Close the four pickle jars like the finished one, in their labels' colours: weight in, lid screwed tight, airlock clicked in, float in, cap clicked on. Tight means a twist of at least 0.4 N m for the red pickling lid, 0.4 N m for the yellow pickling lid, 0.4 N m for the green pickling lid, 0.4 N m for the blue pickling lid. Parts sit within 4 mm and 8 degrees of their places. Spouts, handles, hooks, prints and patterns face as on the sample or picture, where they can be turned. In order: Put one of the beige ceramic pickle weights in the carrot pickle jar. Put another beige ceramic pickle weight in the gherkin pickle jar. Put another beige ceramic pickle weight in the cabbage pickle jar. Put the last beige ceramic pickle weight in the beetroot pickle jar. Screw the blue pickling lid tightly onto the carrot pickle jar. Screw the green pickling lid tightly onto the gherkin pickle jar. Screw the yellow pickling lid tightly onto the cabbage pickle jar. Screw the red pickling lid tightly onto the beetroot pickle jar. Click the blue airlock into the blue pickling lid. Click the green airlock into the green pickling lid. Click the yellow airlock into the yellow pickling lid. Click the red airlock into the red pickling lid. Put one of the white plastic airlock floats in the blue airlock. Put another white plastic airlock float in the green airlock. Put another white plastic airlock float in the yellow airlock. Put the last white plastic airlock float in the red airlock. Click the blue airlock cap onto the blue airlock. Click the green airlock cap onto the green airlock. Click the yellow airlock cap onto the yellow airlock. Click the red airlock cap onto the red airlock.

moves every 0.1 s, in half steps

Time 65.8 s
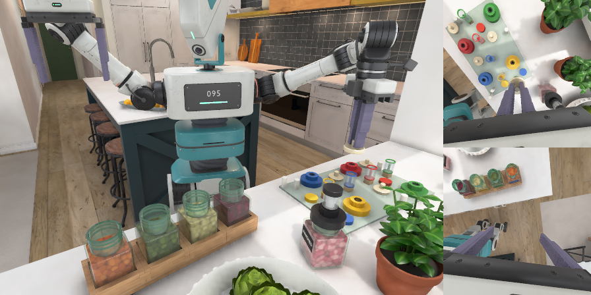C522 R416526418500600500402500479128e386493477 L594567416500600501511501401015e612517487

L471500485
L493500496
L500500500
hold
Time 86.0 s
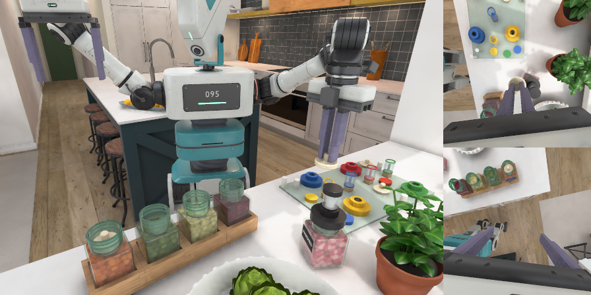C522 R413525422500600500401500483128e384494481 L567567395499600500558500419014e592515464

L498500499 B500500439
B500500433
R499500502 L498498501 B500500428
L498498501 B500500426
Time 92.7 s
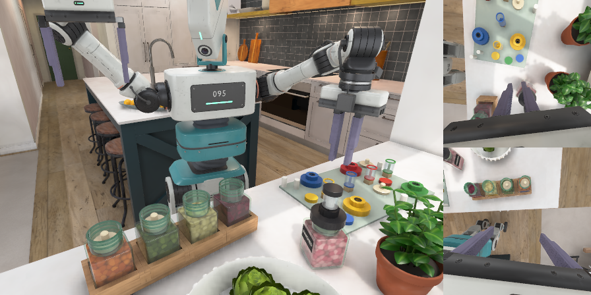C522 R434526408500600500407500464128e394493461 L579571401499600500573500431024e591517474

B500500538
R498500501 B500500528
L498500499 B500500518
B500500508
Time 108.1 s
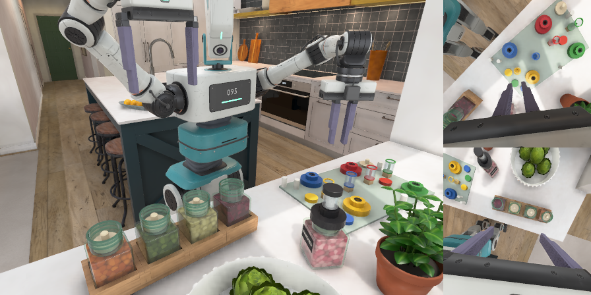C522 R475526395500600500424500435128e420493432 L590573433500600500600500494025e594513506

L560528563
L568532571500498500500
L571534574500496500500
L572534576
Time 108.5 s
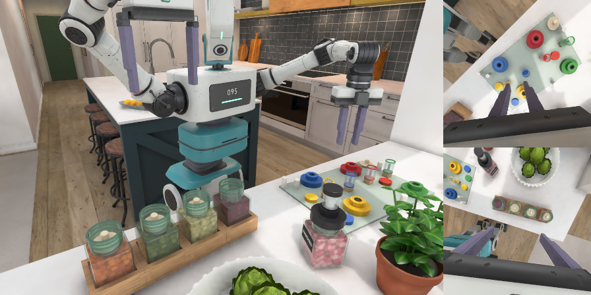C522 R475526395500600500424500435128e420493432 L605580449500600499600500497036e606515522

L570534577500496500500e536514573
L570534577502496499500e529516571
L569534575502496499500e527522570
L571534574502496499500e522524569
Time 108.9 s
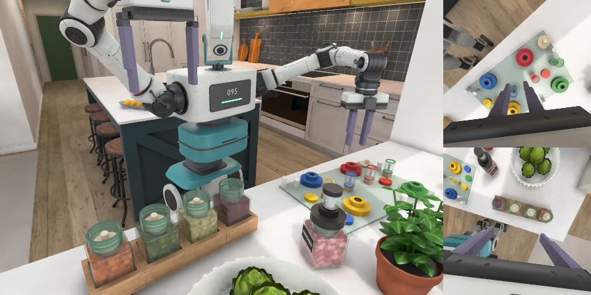C522 R475526395500600500424500435128e420493432 L621588465500600500600500499036e614519539

L571534574500496500500e517522566
L572534576500496500500
L572534576502496499500
L569534575
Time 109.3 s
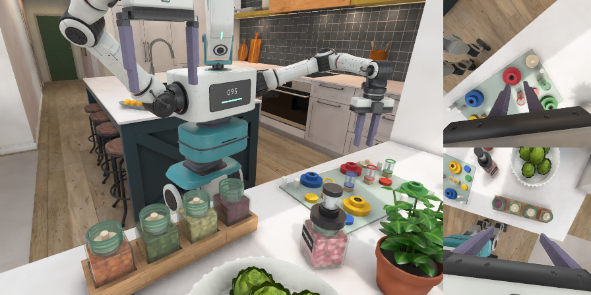C522 R476526396500600500424500435128e420493432 L637595482500600500600500502036e617525553

L569534573500498500500
L566532570
L554526556502498499500
L539518539
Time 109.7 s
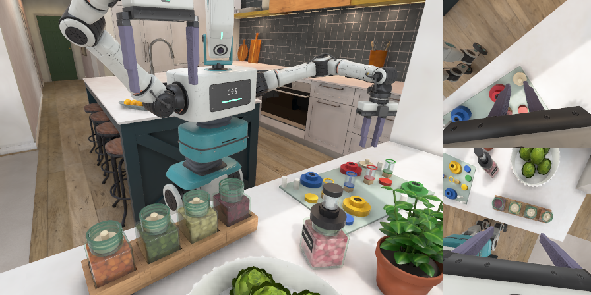C522 R476526396500600500424500435128e420493432 L649601495499600500600501503036e619532563

L520508522
L506502507499500498500
hold
hold
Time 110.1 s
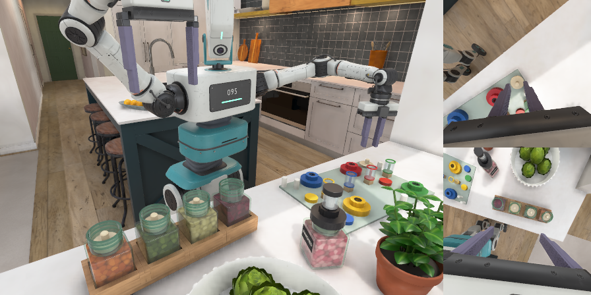C522 R475526396500600500424500435128e420493432 L652602497500600500600500504036e618533565

hold
hold
hold
L499500498
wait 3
L499528488e503500487
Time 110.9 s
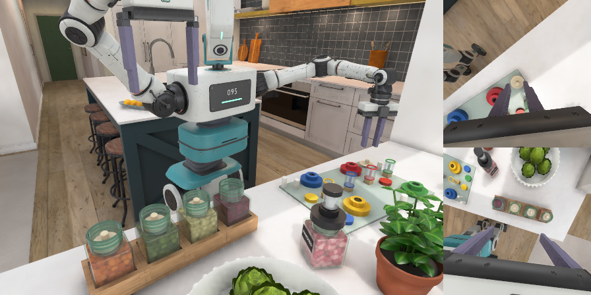C522 R475526396500600500424500435128e420493432 L652603497500600500600500504036e619533565

L501556479
L502568485
L501562496
L500542500
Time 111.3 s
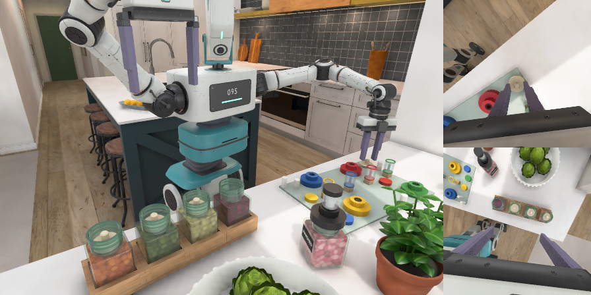C522 R476526395500600500424500435128e420493432 L652615494500600500600500503036e620536561

L500524500
L500510500
hold
hold
L500500500500500500474
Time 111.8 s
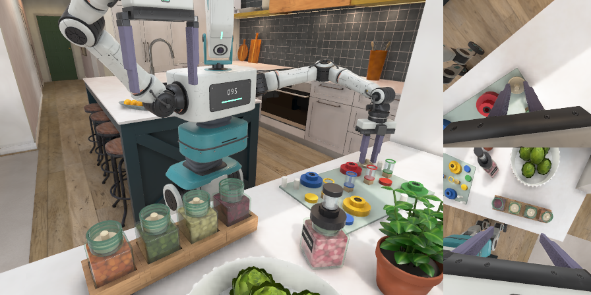C522 R476526396500600500424500435128e420493432 L652619494500600500600500504036e620537561

hold
hold
hold
hold
hold
L500500500500500500494
L500500500500500500504
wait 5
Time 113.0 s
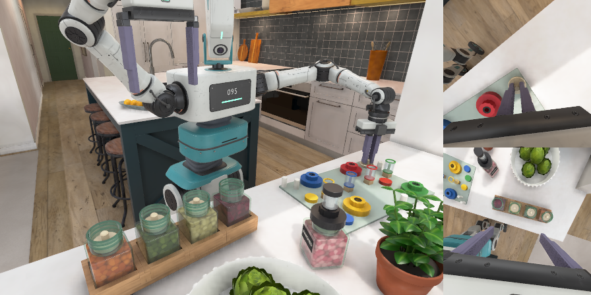C522 R476526395500600500424500435128e420493432 L652619494500600500600500504015e620537561

L500470500
L500440500
L496416499
L490406492e491464498
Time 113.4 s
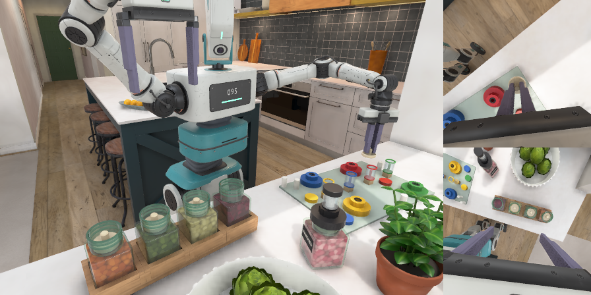C522 R476526396500600500424500435128e420493432 L652607494500600500600500504015e619534562

L462422475e491460488
L435448457
L421464451
L416468448
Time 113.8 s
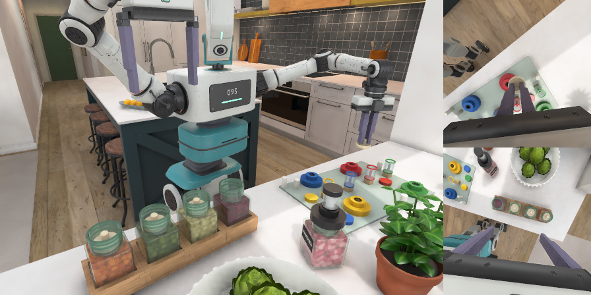C522 R476526395500600500424500435128e420493432 L637593485501600500600499504015e618526558

L413470446
L413470446
L415470446e488468456
L415470446e485468452
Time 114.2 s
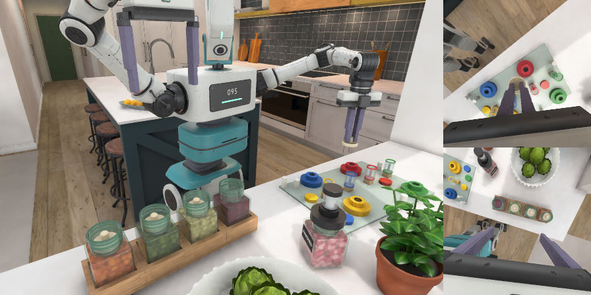C522 R476526395500600500424500435128e420493432 L618586473501600500600499504015e616520550

L415470446e482470449
L415472446e479472445
L415470446e476472442
L415470446e472472441
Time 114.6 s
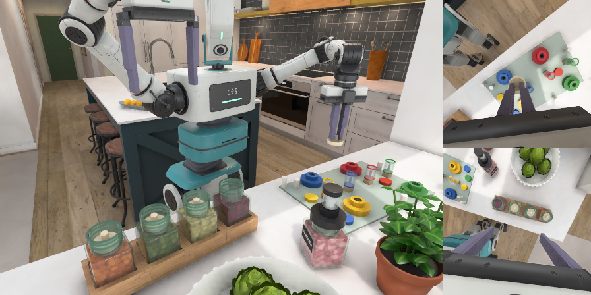C522 R476526395500600500424500435128e420493432 L599580461501600500600499504015e611514537

L415470446e468474440
L416470448e463476439
L416470448e459478438
L415470446e455480437
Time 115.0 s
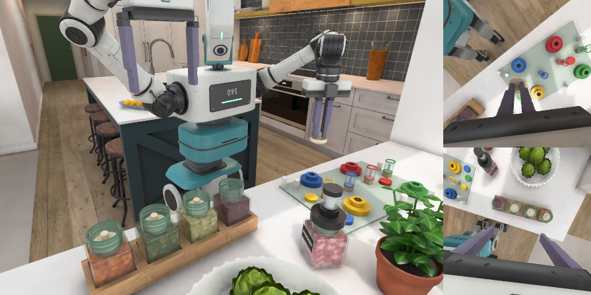C522 R476526396500600500424500435128e420494432 L580573450500600500600500504015e602508523

L417470445e451480439
L420472449e448484443
L431476456e452490453
L448482466e462494465
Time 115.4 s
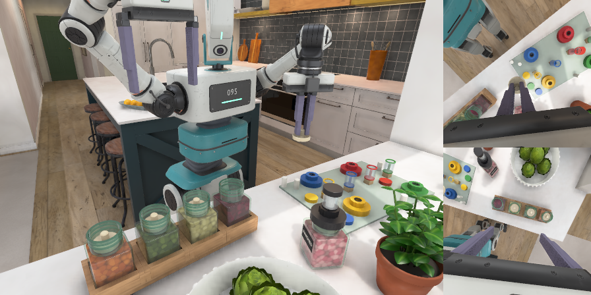C522 R475526395500600500424500435128e420494432 L563568439501600500600499504015e591505510

L471490483
hold
hold
L502500499
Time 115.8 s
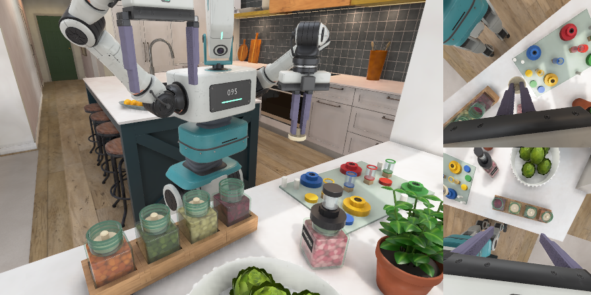C522 R476526396500600500424500435128e420494432 L561567438500600500600500504015e588504508

B500500499
B500500492
B500500478
R498500501 B500500462
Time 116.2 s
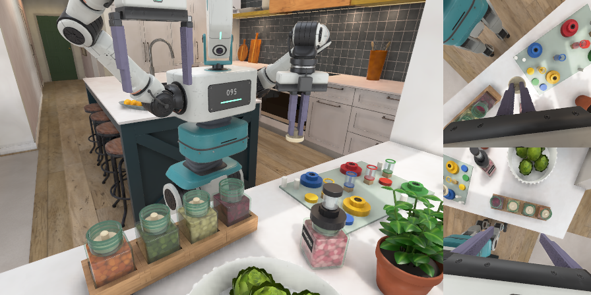C522 R470526396500600500421500438128e418494434 L557567435500600500600500499015e588504505

R496500499 L498500499 B500500449
R496500499 B500500440
L498500499 B500500434
B500500431
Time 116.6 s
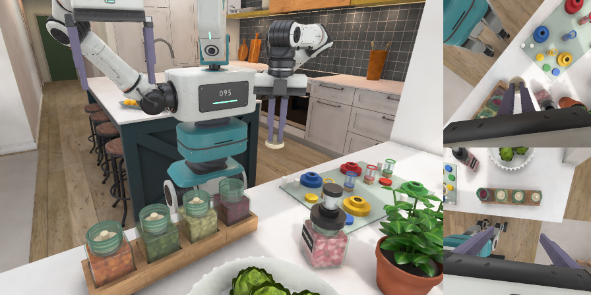C522 R449526401500600500412500452128e403494449 L542567425500600500599500483015e583504488

R499500502 B500500432
B500500438
R500500500 B500500447
L502498501 B500500459
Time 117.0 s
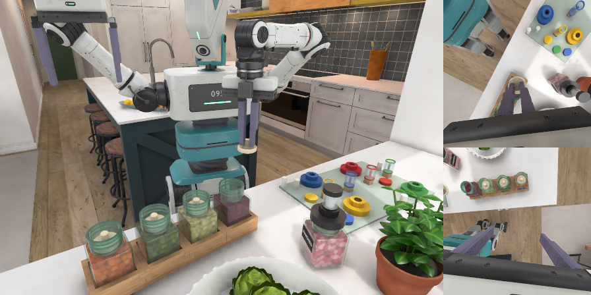C522 R425526413500600500404500471128e390494467 L520567416500600500593500463015e574504471

R504500499 B500500473
B500500489
R504498499 L504500501
hold
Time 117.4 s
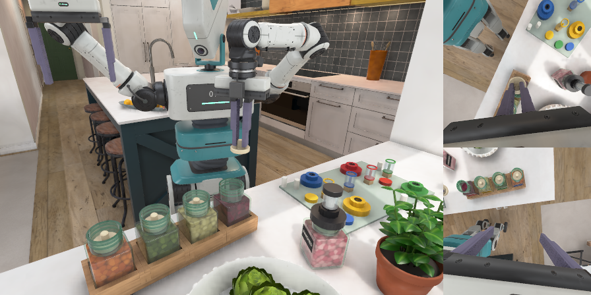C522 R422526415500600500403500474128e388494472 L518567416500600500592500460015e572504467

hold
hold
L489516482
L482534461
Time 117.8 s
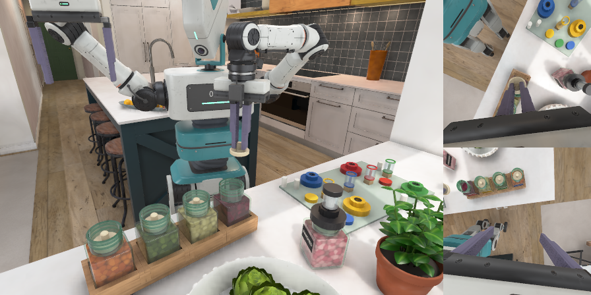C522 R422525415500600500403500474128e388494472 L516569413500600500592500460015e571505466

L474550447
L471556446
L482558461
L491554482
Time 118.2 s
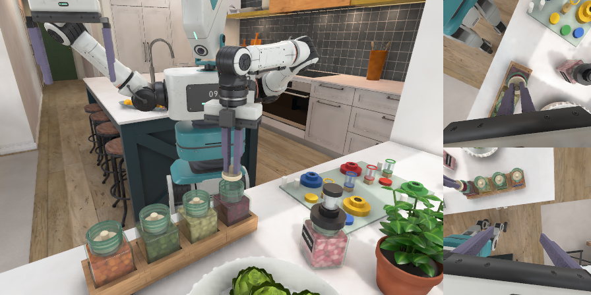C522 R422526414500600500403500474128e388494472 L511580404500600501592500460015e563513459

L498542494
L500534500
L500530500
L500530500
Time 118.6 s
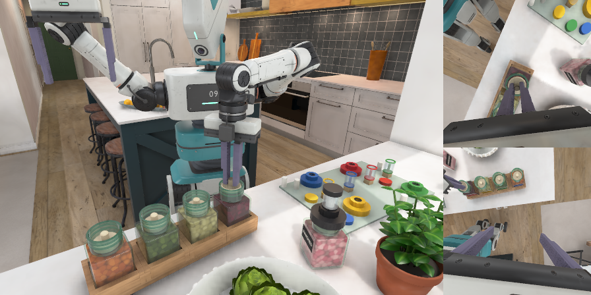C522 R422526415500600500403500474128e388494472 L511589403500600500592500460015e564517457

L500530500
L500528500
L500516500
hold
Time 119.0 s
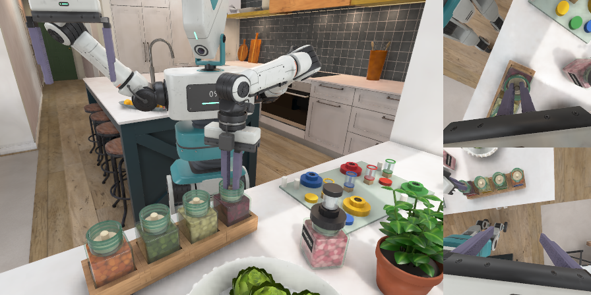C522 R422526415500600500403500474128e388494472 L511594403500600500592500460015e564519456

L500500500
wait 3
L502500501
hold
hold
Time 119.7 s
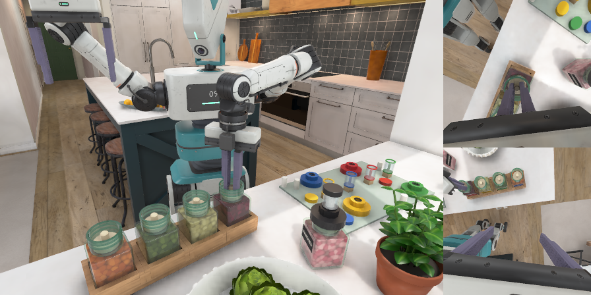C522 R422526415500600500403500474128e388494472 L511594403500600500592500460015e565519456

hold
L500500500500500500510
hold
hold
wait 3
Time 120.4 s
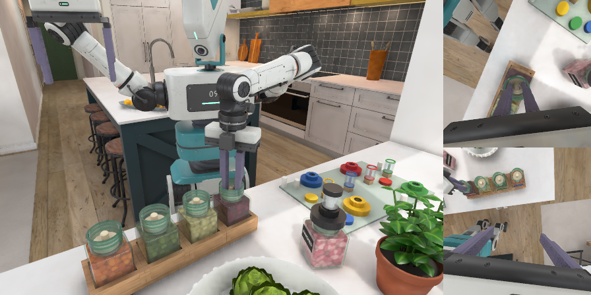C522 R422526415500600500403500474128e388494472 L511594403500600500592500460025e565519456

L500484500
L500456500
L500426500
L501406502
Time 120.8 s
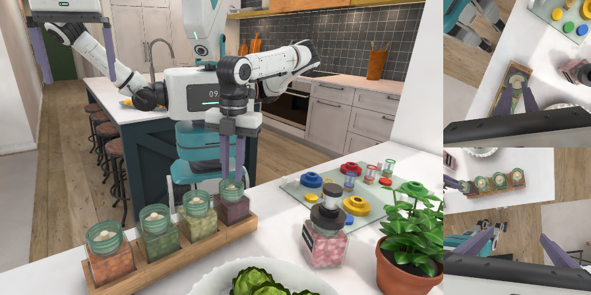C522 R422526415500600500403500474128e388494472 L512582403500600500592500460025e564515457

L517422516500494500500e507460525
L546462540500482500500
L569498556502470499533
L577520565502460499500
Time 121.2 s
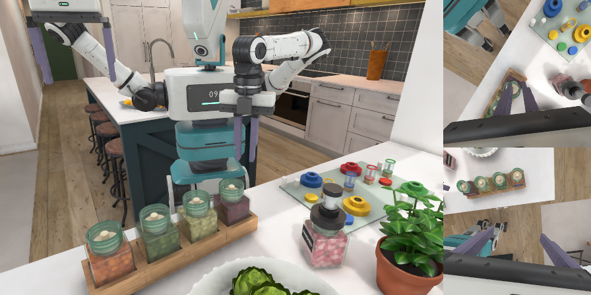C522 R422525415500600500403500474128e388494472 L522576413500600500597500476027e573508465

L577532565502452499500
L575534565502446499500
L575534565502442499500e570486560
L575532565502438499500e565486566
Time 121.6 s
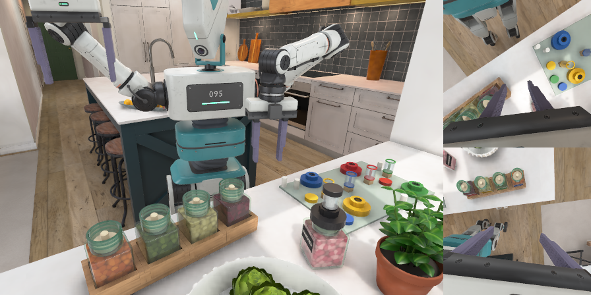C522 R422526415500600500403500474128e388494472 L540583427500600500598500518058e591505477

L575532565502436499500e561494567
L577534565502436499500e558500570
L577534565502436499500e558508570
L575532565502438499500e567532567
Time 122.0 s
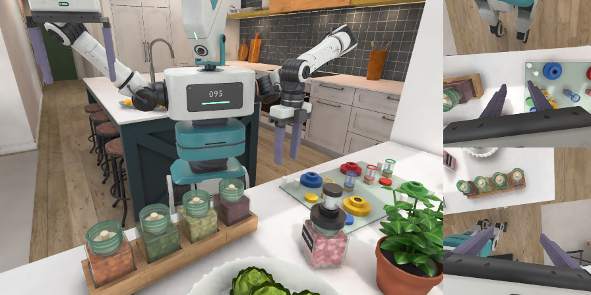C522 R422525415500600500403500474128e388494472 L557591441500600500578501563058e605505493

L575532565502442499500e576558567
L576534563501448498500e573572572
L576532563501456498500e564578576
L574532561501464498500e554582581
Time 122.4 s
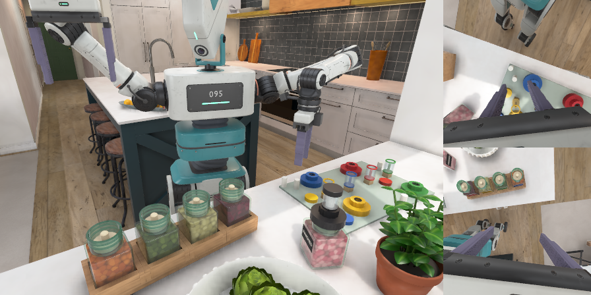C522 R422525415500600500403500474128e388494472 L573598455499600499550501587058e621520509

L564528554501474498500e540576574
L550522541e526562559
L531512525e514540538
L513504511
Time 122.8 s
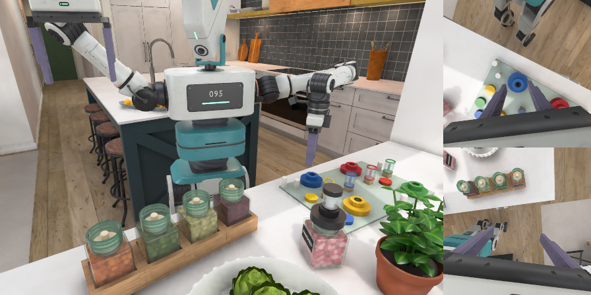C522 R422526415500600500403500474128e388494472 L582602462500600500542501591058e628534523

hold
L499500498500500500500
hold
hold
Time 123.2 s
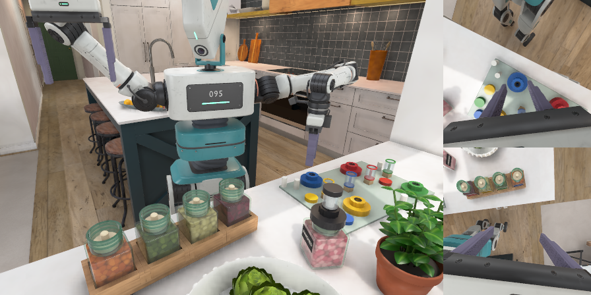C522 R422526415500600500403500474128e388494472 L583602463500600500542500591058e628535523

L511528495
L520554491
L515562494
L506556498
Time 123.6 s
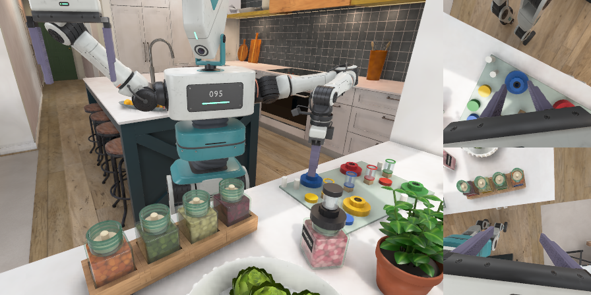C522 R422525415500600500403500474128e388494472 L586613461500600500542500591058e628538523

L500540500
L500522500
L500508500
hold
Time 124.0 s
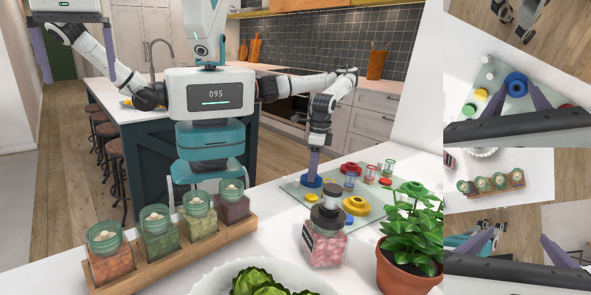C522 R422526415500600500403500474128e388494472 L586617461500600500542500591058e629540522

hold
L500500500500500500478
hold
hold
hold
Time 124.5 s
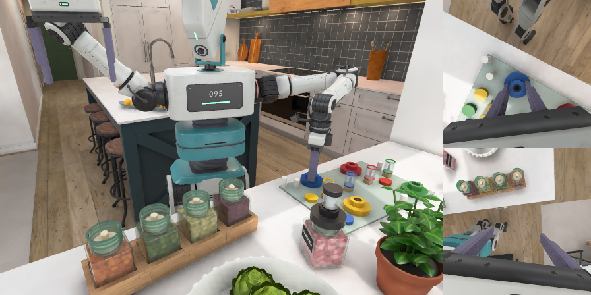C522 R422526415500600500403500474128e388494472 L586617461500600500542500591042e629540522

hold
hold
hold
L500500500500500500490
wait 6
L499470498
L499438498
L499414498500496500500
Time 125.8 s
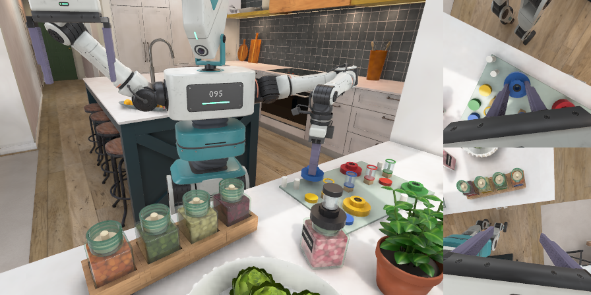C522 R422526415500600500403500474128e388494472 L586608461500600499542501591042e628538523

L501404489502492499500
L501416458502486499500
L502434427502478499500
L503446410500472500500
